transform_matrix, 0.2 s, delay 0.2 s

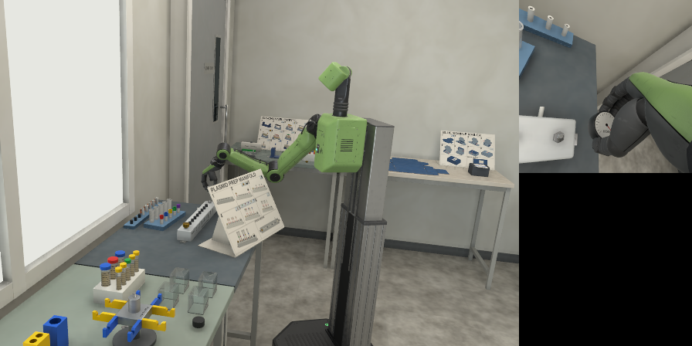R 546 -401 117, -15 3 -99, 62 -78 -12, 37, tips 14 22 124, 23 74 126, 6 74 125, -10 43 56. Base. Camera 856 1863 803, -23 -94 -25, -97 23 6
matrix: 0.773 0.617 -0.147 0.546 0.627 -0.778 0.034 -0.401 -0.094 -0.119 -0.988 0.117; gripper: 0.037; thumb: 0.014 0.022 0.124; index: 0.023 0.074 0.126; middle: 0.006 0.074 0.125; ring: -0.010 0.043 0.056
base: 0.000 0.000 0.000

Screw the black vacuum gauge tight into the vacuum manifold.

matrix: 0.611 0.777 -0.151 0.555 0.786 -0.618 0.001 -0.355 -0.092 -0.119 -0.989 0.102; gripper: 0.023; thumb: 0.015 0.036 0.121; index: 0.023 0.067 0.124; middle: 0.006 0.067 0.123; ring: -0.010 0.044 0.056
